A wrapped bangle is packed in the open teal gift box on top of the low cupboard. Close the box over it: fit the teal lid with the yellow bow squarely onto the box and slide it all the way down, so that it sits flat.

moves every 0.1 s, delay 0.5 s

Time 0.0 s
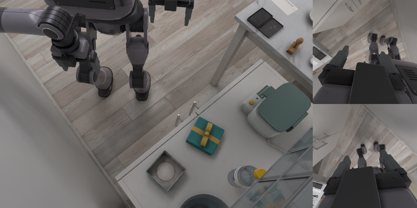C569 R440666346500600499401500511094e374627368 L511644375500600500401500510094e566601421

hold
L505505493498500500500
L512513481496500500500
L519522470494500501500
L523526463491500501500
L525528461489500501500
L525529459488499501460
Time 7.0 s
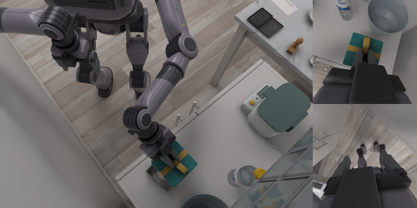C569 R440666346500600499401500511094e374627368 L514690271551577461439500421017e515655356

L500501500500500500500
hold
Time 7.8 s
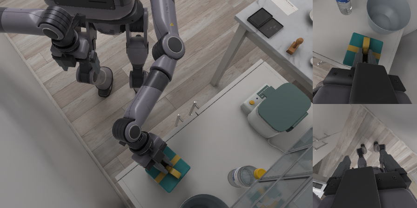C569 R440666346500600499401500511094e374627368 L511694269553577463442500418017e510654355

L500506500e499500499
L500507500e499499499
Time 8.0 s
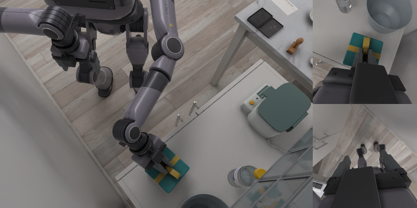C569 R440666346500600499401500511094e374627368 L510697269552577463442500418017e510655355

L500509500e499500500
L500511500e498502500
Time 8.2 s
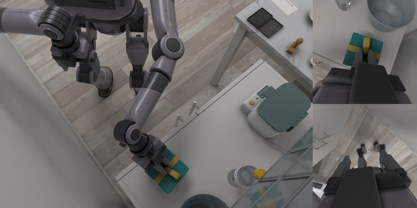C569 R440666346500600499401500511094e374627368 L510699269551578463443499418017e510654355

L500512500e498502500
L500511500e498502500
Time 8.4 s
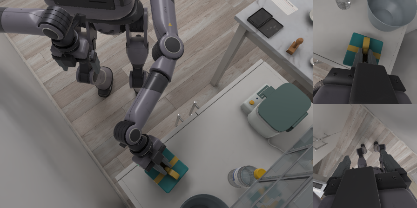C569 R440666346500600499401500511094e374627368 L510700269552577463443499418017e510654355

L500507500e499501500
hold
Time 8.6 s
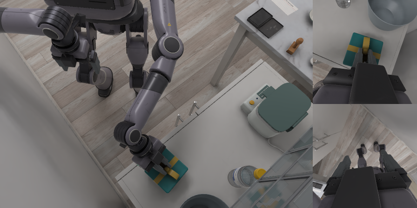C569 R440666346500600499401500511094e374627368 L511702269552577463443499418017e510654355

L500503500
hold
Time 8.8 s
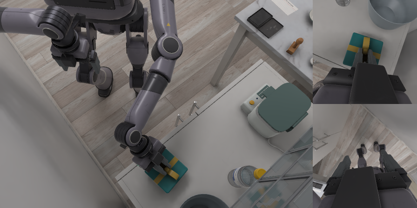C569 R440666346500600499401500511094e374627368 L511705269552577463443499418017e509655355

hold
L500503500500500500516
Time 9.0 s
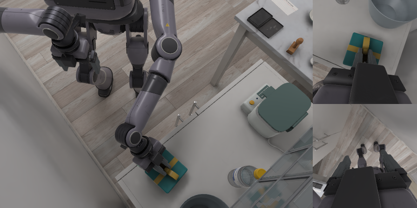C569 R440666346500600499401500511094e374627368 L510706269552577463443499418017e509655355

hold
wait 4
L499496502501500501513
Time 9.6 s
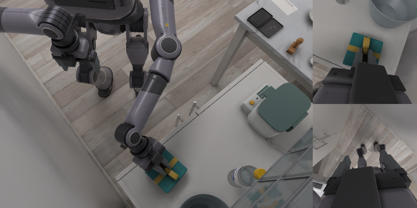C569 R440666347500600499401500511094e374627368 L510706269552577463443499418017e509655355

L497486505
L495474510500500500500
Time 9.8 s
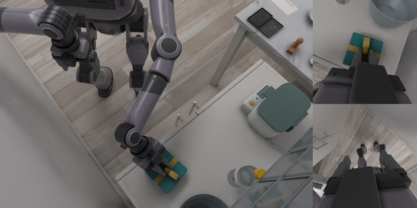C569 R440666346500600499401500511094e374627368 L510706269552577463443499418033e509655355

L492468517
L492467525
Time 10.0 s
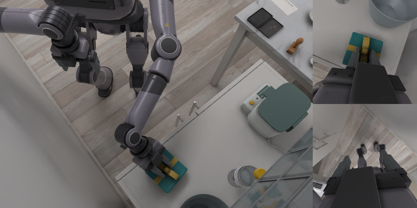C569 R440666346500600499401500511094e374627368 L510706269552577463443499418033e509655355

L493468532e530485505
L495473535e529487507
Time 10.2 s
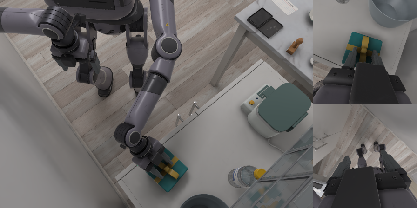C569 R440666346500600499401500511094e374627368 L510704270551578464443499418046e510654355

L497479535e527486508
L498487527e518487505
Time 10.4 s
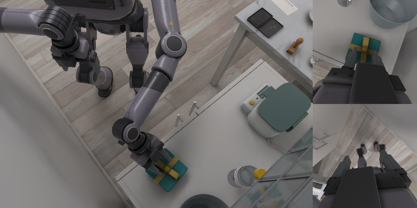C569 R440666346500600499401500511094e374627368 L508697273551578463442499418046e515652356

Le507493502
hold
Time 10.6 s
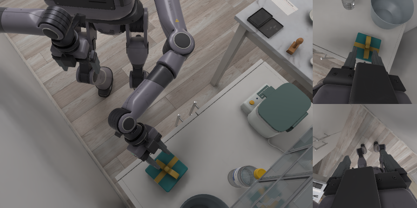C569 R440666346500600499401500511094e374627368 L506690279551577463442499418046e521649357

L500501500
hold
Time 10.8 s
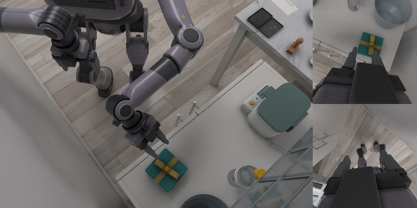C569 R440666346500600499401500511094e374627368 L505686286551578463442499418046e527646358

hold
L500500500
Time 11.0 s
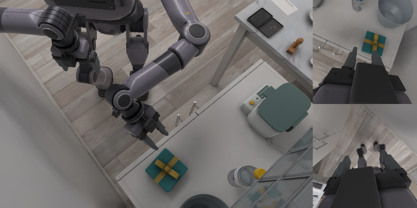C569 R440666346500600499401500511094e374627368 L505684290551578463442499418046e529645359

hold
hold
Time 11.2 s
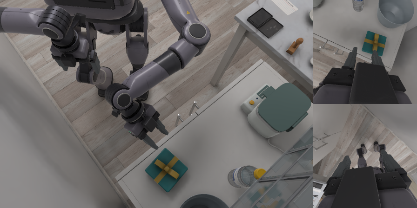C569 R440666346500600499401500511094e374627368 L505684290551578463443499418046e529645359

hold
hold
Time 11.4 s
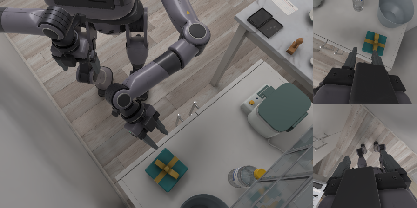C569 R440666346500600499401500511094e374627368 L505684290551578463443499418046e529645359

hold
hold
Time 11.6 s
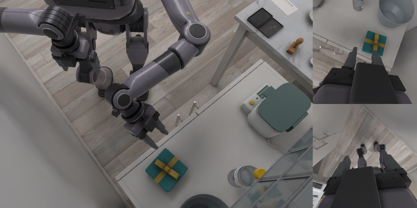C569 R440666346500600499401500511094e374627368 L505684290551578464443499418046e529645359

hold
hold
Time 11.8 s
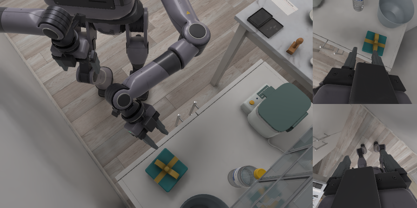C569 R440666346500600499401500511094e373627368 L505684290551578464443499418046e529645359

hold
hold
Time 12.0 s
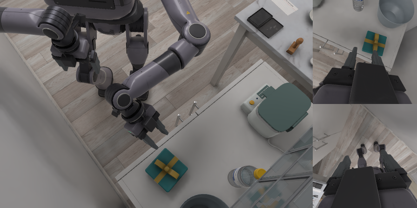C569 R440666346500600499401500511094e373627368 L505684290551578464443499418046e529645359

done
